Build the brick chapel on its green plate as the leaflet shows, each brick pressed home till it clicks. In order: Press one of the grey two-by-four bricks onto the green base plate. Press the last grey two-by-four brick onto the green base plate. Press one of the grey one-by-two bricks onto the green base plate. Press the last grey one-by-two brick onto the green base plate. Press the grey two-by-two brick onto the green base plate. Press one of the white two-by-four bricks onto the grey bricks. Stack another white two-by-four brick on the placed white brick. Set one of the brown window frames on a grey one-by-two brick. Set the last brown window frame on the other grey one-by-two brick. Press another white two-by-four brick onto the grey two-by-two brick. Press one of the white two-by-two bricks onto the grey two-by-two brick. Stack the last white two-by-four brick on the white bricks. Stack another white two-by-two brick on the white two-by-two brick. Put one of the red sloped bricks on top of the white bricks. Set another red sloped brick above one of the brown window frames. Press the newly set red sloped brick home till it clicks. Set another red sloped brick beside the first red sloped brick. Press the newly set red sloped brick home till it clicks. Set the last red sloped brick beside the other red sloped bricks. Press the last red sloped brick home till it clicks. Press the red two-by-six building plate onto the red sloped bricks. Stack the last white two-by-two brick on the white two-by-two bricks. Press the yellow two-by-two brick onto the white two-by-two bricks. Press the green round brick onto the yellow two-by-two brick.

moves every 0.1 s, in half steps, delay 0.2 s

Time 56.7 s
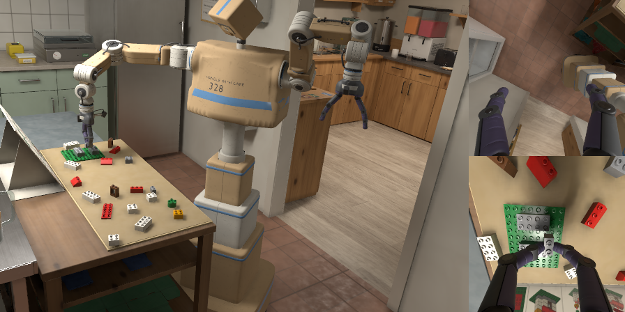C522 R359687704500600500555500417008t500490645i500515646e378594748 L607610615500600500407500536126t500575646i500426647e568540651

R502498501499500502500
hold
hold
hold
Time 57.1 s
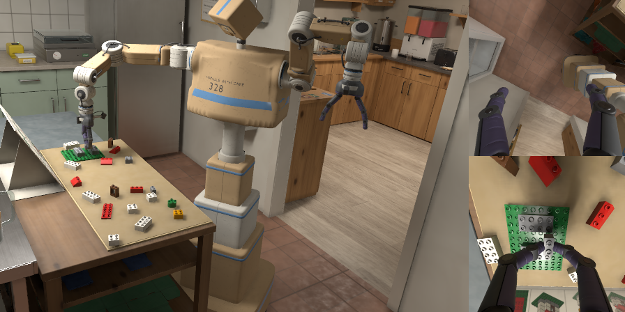C522 R358689704500600500555500417008t500490645i500515646e378595748 L607610615500600500407500536126t500575646i500426647e568540651

hold
hold
R504496500
R505496498t500528483i500457470
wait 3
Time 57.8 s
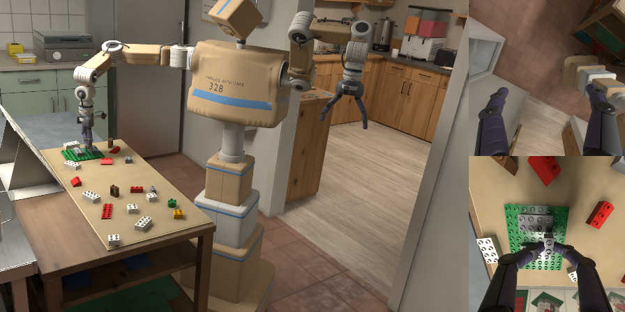C522 R359689704500600500555500416008t500490645i500515646e378595748 L607610615500600500407500536126t500575646i500426647e568540651

R503504504488500510500
R502508505477502518500
R503510506479502518500
R506508505485502515500
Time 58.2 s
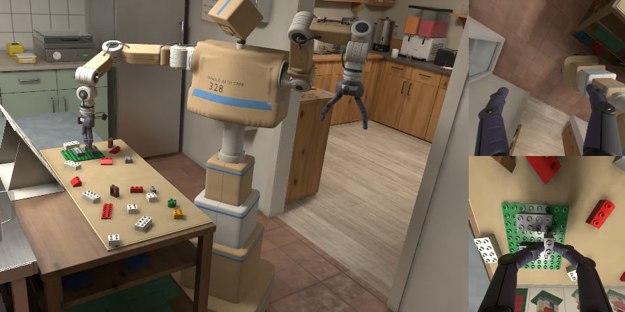C522 R358690704495600496555499417008t500490645i500515646e378595750 L607610614500600500407500536126t500575646i500426647e568540651

R509506505
R511502506500500500500
R505502503508498488500
R498504499513500480500e495494448
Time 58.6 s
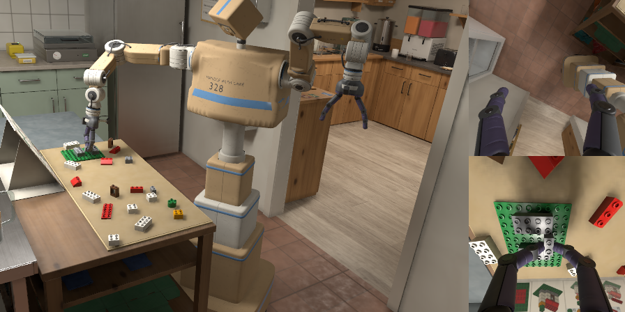C522 R359692704487598487554496416008t500490645i500515646e378596760 L607610615500600500407500536126t500575646i500426647e568540651

R496506498513500480500
R496506498510500485500
R500510500506500492500
R502510501
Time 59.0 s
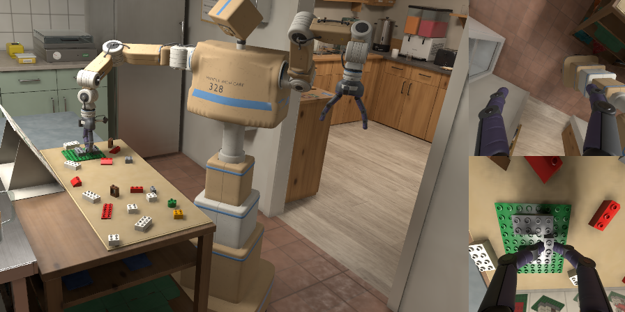C522 R359693704499600495554496416008t500490645i500515646e378596752 L607610615500600500407500536126t500575646i500426647e568540651

R504506502
R504502502500500500500
hold
hold
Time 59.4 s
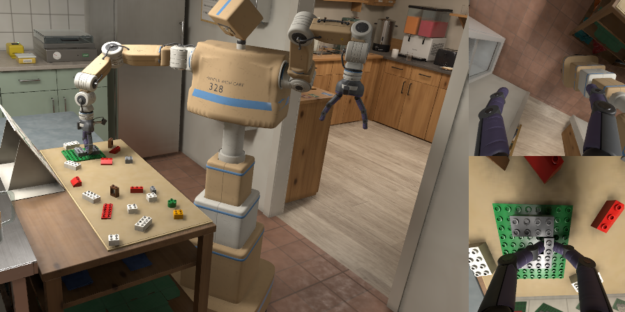C522 R359696704502600497554497416008t500490645i500515646e378597748 L607610615500600500407500536126t500575646i500426647e568540651

hold
R501498503
R501496503
hold
R503498504
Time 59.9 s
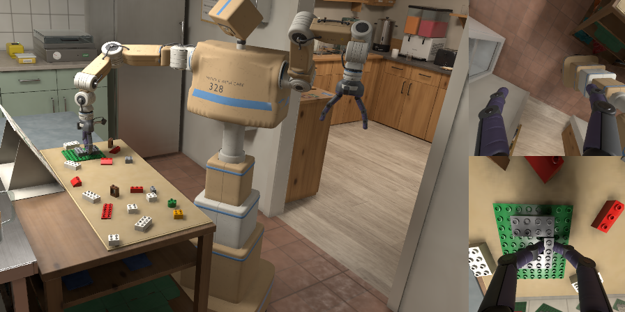C522 R359696704502600497554496416008t500490645i500515646e378597748 L607610615500600500407500536126t500575646i500426647e568540651

R504502502
R504508502
R503510504
R503510504
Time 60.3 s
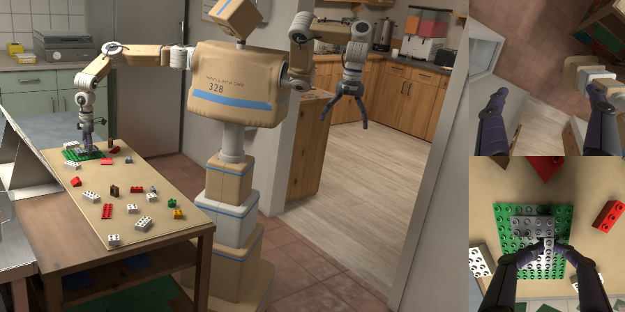C522 R359696704502600497554496416008t500490645i500515646e378597748 L607610615500600500407500536126t500575646i500426647e568540651

Rt500527484
hold
R503510504502498501500
R503510504504498502500
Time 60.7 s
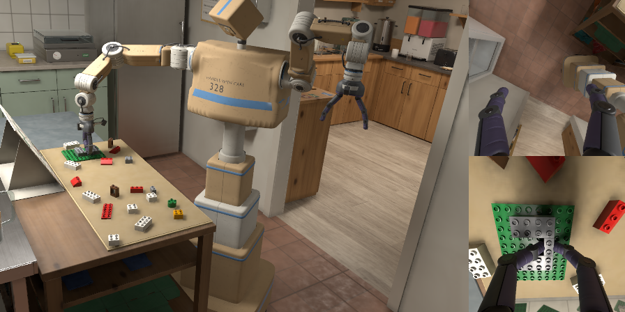C522 R359697705501600497554497416008t500490644i500515646e378597748 L608610615500600500407500536126t500575646i500426647e568540651

Rt500528483i500458472
hold
hold
R501506503t500522488i500466481
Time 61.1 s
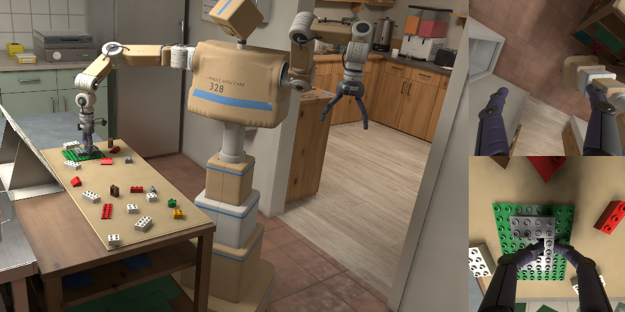C522 R359697705500600498554498416008t500490644i500515645e378597747 L608610615500600500407500536126t500575646i500426647e568540651

R502502501t500508497i500487496
R502500501t500499500i500501500
R502498501t500497500i500503500
R503486504t500495500i500505500
R504468500t500491500i500506500
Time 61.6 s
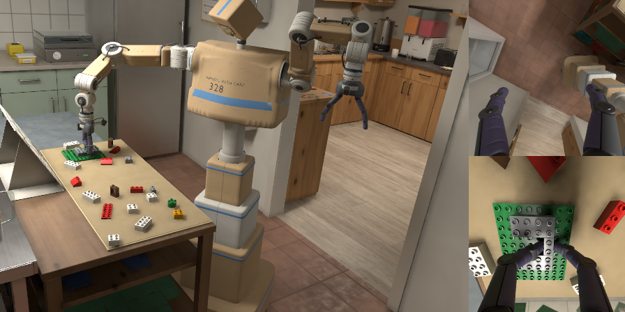C522 R359697704501600499555498416011t500488645i500516646e378597747 L607610615500600500407500536126t500575646i500426647e568540651

R520448488500492500500t500491501i500506501
R541440469500484500500t500494501i500502501
R565452448500474500500
R581472434500468500500
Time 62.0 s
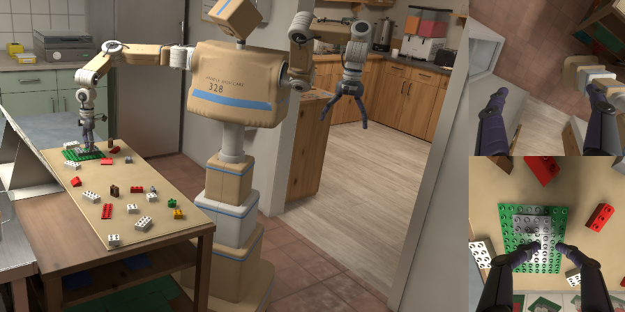C522 R361690703501600498558498418027t500479645i500523646e378595748 L607610615500600500407500536126t500575646i500426647e568540651

R588488426503462499500i500499500
R591494423503458499500e513490414
R590498427500456500500
R589496429498452499500
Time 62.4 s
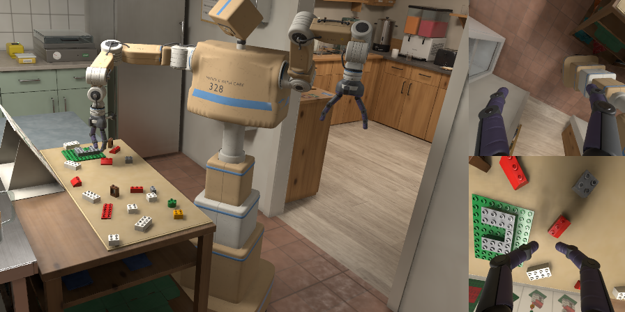C522 R377685689501600499576499435027t500478646i500522647e379593740 L607610615500600500407500536126t500575646i500426647e568540651

R592496426500450500500
R591498425500450500500
R591498423500448500500
R591496425500448500500e557496408
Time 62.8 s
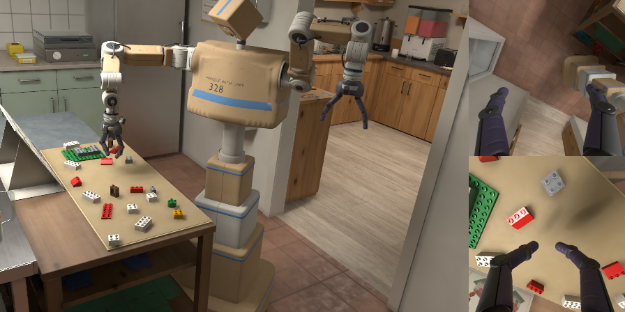C522 R395685673500600500593500464027t500478646i500522647e383592723 L607610615500600500407500536126t500575646i500426647e568540652

R590496427500450500500e565492410
R589496429498452499500
R587498428498454499500
R590498427498456499500
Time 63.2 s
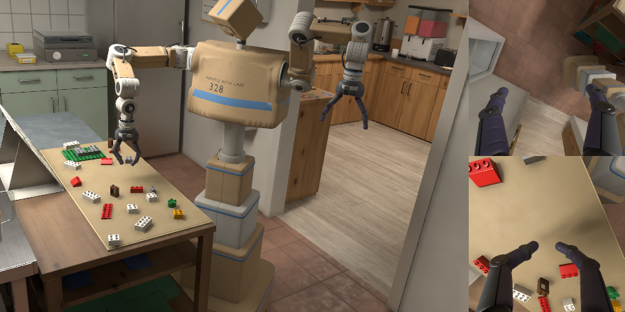C522 R414685657500600501600500500027t500478646i500522647e395591704 L607610615500600500407500536126t500575646i500426647e568540652

R587498428499462502500
R586500430499466502500
R577504438497472501500
R562510451497478501500
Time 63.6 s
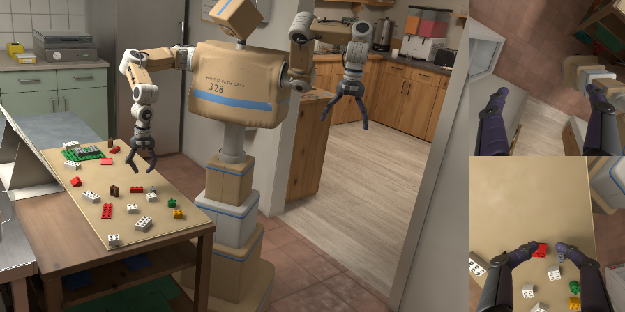C522 R432685642500600501596500529027t500478646i500522647e412592689 L608610615500600500407500536126t500575646i500426647e568540652

R538518470497486501500
R518522487498492499500
R505514498
hold
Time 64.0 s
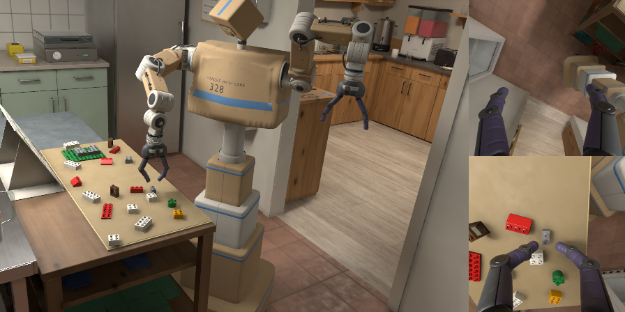C522 R443688632500600501591500542027t500478646i500522647e430595680 L608610614500600500407500536126t500575646i500426647e568540652

R498498504
hold
hold
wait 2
R497498505
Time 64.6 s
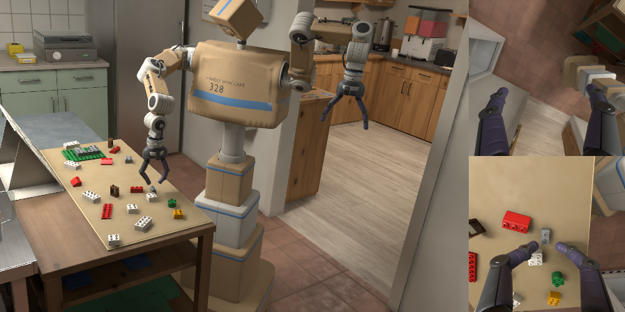C522 R444690632500600500590500543027t500478646i500522647e432597680 L608610615500600500407500536126t500575646i500426647e568540652

R495498509
R495498509
hold
hold
R495510506
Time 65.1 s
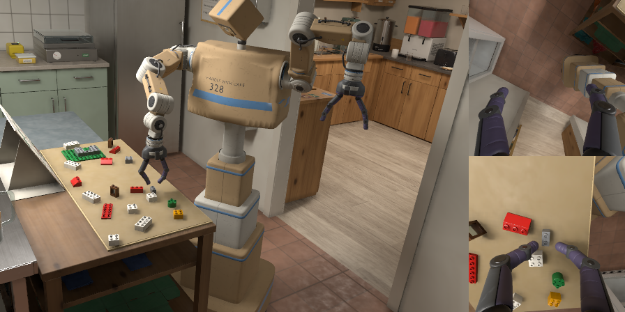C522 R443690632500600500590500543027t500478646i500522647e431596680 L608610615500600500407500536126t500575646i500426647e568540652

R492522507499502502500
R494528508
R497526505
R500518504
R500508504
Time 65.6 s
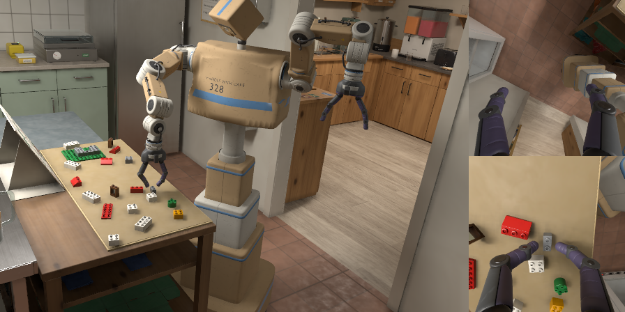C522 R442694633499600500591500542027t500478646i500522647e431599680 L608610615500600500407500536126t500575646i500426647e568540652

R500502504
hold
hold
hold
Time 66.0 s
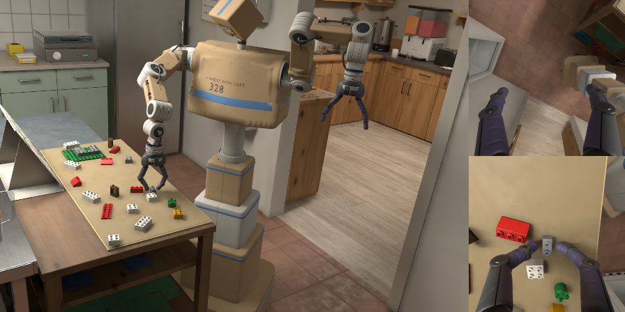C522 R442697633499600500591500542027t500478646i500522647e432601680 L608610615500600500407500536126t500575646i500426647e568540652

Rt500504500i500494500
hold
Rt500504500
Rt500504500i500494499
Rt500504500i500494500
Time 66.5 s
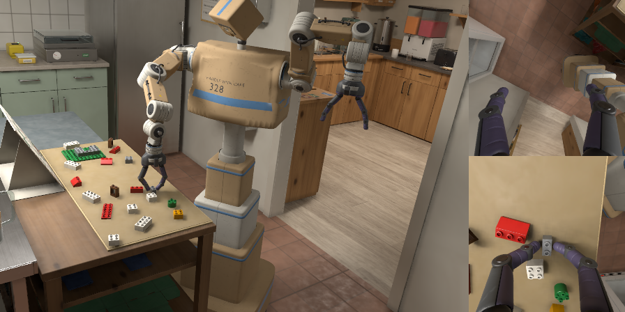C522 R442697633499600500591501542019t500481646i500518647e432601680 L608610615500600500407500536126t500575646i500426647e568540652

Rt500504500
Rt500501500i500499500
R498498504t500511495i500482491
Rt500523488i500466479
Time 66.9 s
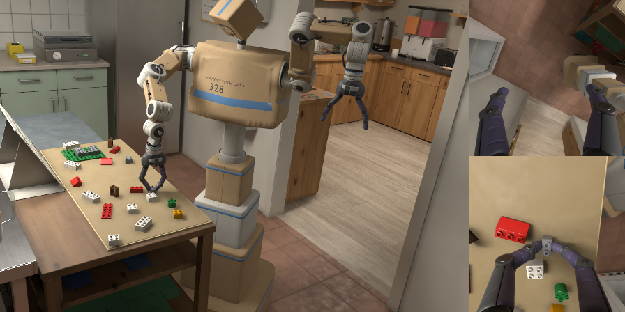C522 R442697633500600500591501542013t500485646i500514648e432601680 L608610615500600500407500536126t500575646i500426647e568540652

Rt500530482i500457469
hold
Rt500529483
R500498504
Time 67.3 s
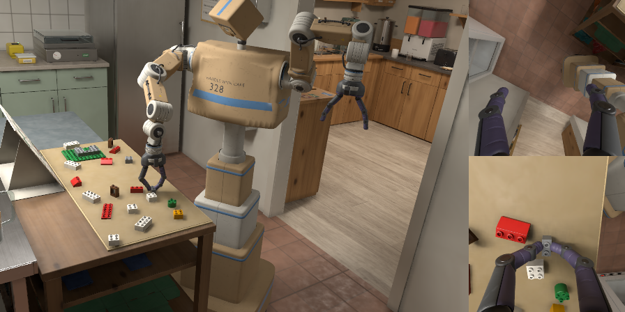C522 R442697632499600500591501542009t500487645i500512646e432602680 L608610614500600500407500536126t500575646i500426647e568540652

R500500504
R499502506
hold
hold
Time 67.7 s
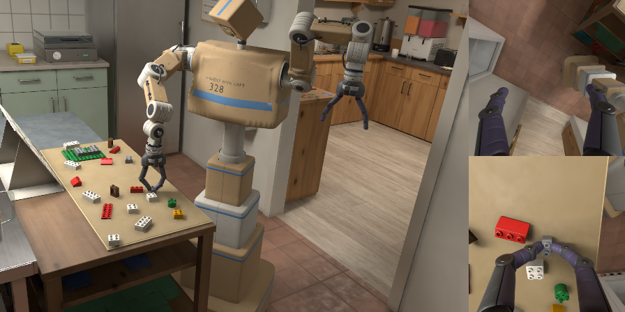C522 R442698632499600500591501542008t500487645i500512646e432602680 L608610615500600500407500536126t500575646i500426647e568540652

hold
R497492505
R497480505500502500500
R488464514500506500500
R471452530500512500500
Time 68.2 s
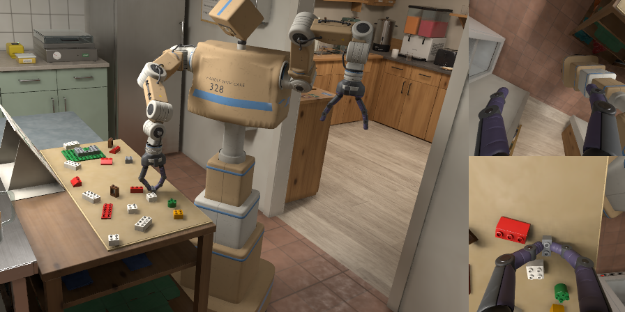C522 R442697633499600500591501542008t500487645i500512646e432602680 L608610614500600500407500536126t500575646i500426647e568540652

R449452550501518498500e420462528
R431466568501526498500e405470543
R422482577501530498500e405480552
R417490578500534500500
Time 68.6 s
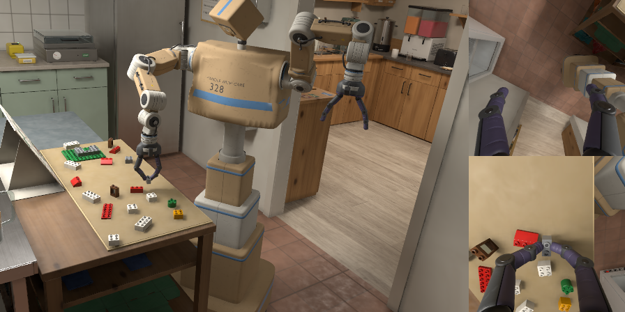C522 R435688639500600500594500533008t500487645i500512646e421595684 L608610615500600500407500536126t500575646i500426647e568540652

R418492577500536500500
R424494573503536499500
R424494573503538499500
R427494571500538500500
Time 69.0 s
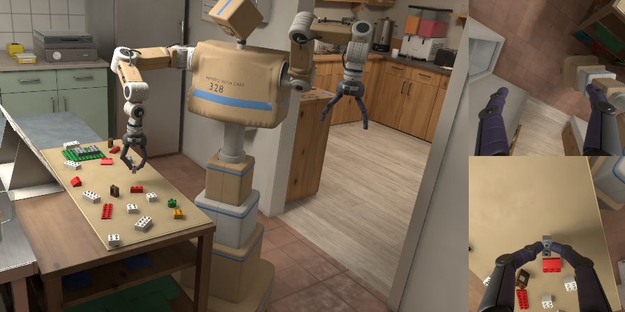C522 R418687654500600499600500509008t500487645i500512646e401592697 L608610615500600500407500536126t500575646i500426647e568540651

R432496566500538500500
R432496566503538499500
R432494566503538499500
R433494564500536500500
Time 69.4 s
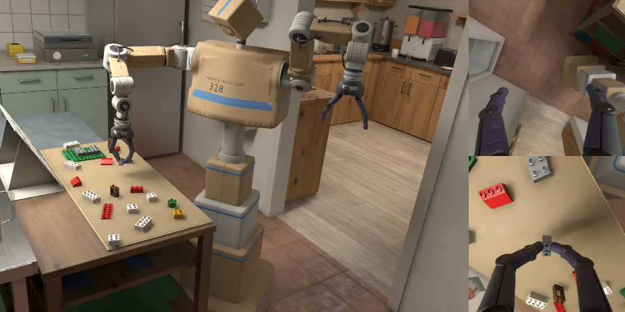C522 R403686668500600499598500481008t500487645i500512646e389592712 L607610615500600500407500536126t500575646i500426647e568540651

R429494567499538502500
R429494567502538501500e480496564
R431494568502538501500e484496561
R427494571500538500500e485500569
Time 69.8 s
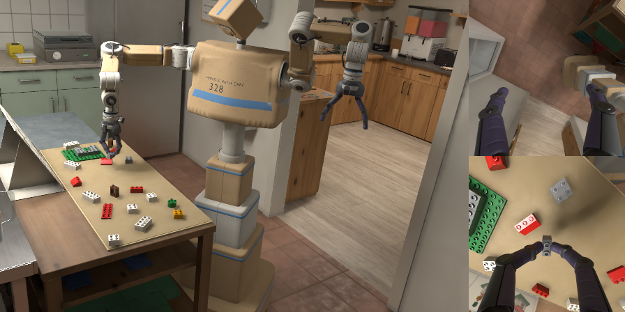C522 R389686681500600500590500456008t500487645i500512646e381593728 L607610615500600500407500536126t500575646i500426647e568540651

R425494571500536500500e488502566
R420492576502536501500e491502561
R423492575501534503500e496502556
R423496575501532503500
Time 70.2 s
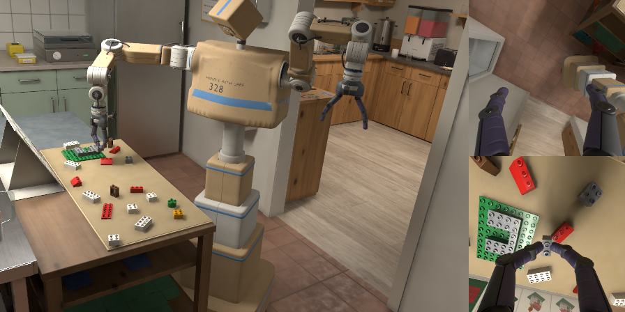C522 R373685696501600500575500434008t500487645i500512646e378592742 L607610615500600500407500536126t500575646i500426647e568540651

R429500567500526500500
R441504557500520500500
R458510541501514503500
R476516524501508503500
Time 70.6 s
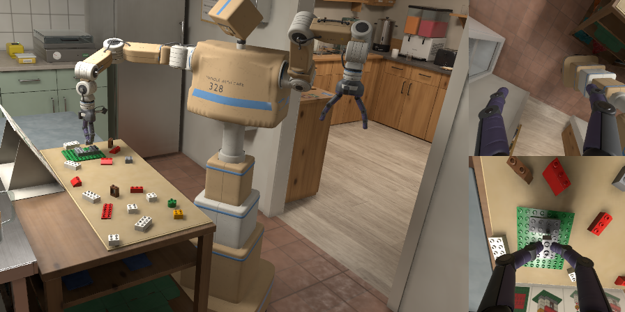C522 R357685710501600500560499420008t500487645i500512646e378593754 L607610615500600500407500536126t500575646i500426647e568540651

R492514512
R500508504
hold
hold
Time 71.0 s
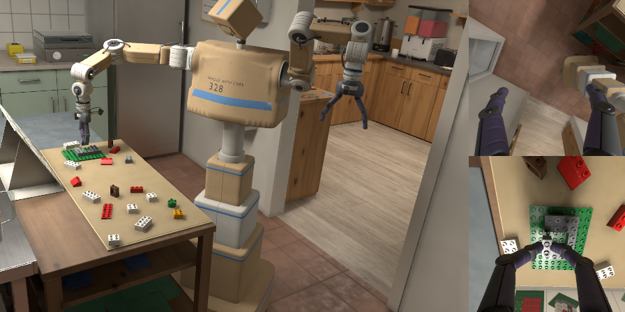C522 R352688715500600500555500417008t500487645i500512646e378595755 L607610615500600500407500536126t500575646i500426647e568540651

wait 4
R505496498
R508496497
hold
hold
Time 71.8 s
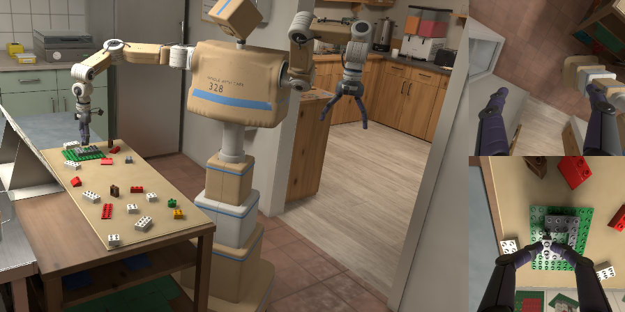C522 R353689715500600500555500417008t500487645i500512646e378595755 L607610615500600500407500536126t500575646i500426647e568540651

hold
R505502503490500511500
R510508503482500522500
R513510505482500522500
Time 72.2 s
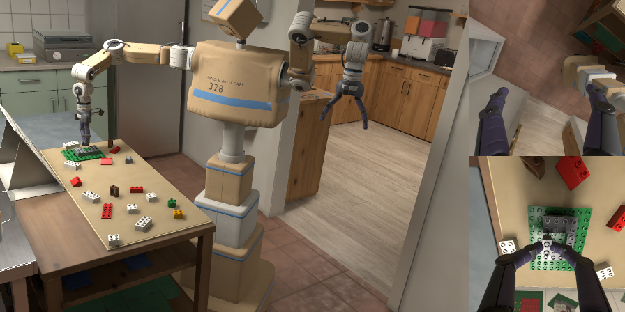C522 R353689714499600500555500417008t500487645i500512646e378595755 L607610615500600500407500536126t500575646i500426647e568540651

R512510504487500516500
R509506505494500508500
R509502505500500500500
R505502503508500488500
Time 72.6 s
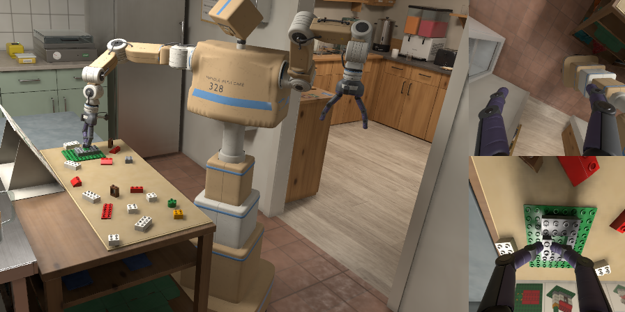C522 R354691715486598489555499417008t500487645i500512646e380596766 L607610615500600500407500536126t500575646i500426647e568540651

R500504500513500480500
R496506498514500478500
R496506498511500483500
R499508497
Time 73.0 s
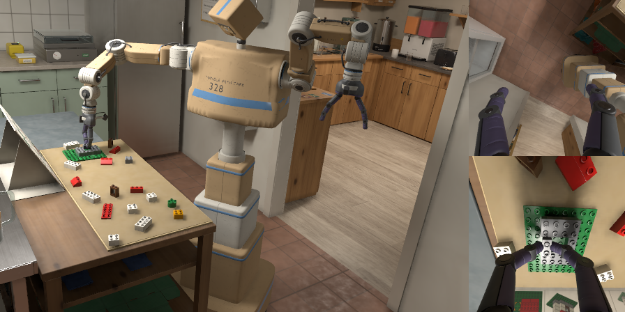C522 R355693715495600495555499417008t500487645i500512646e379596762 L607610615500600500407500536126t500575646i500426647e568540651

R502508501
R504506502
hold
R502502501
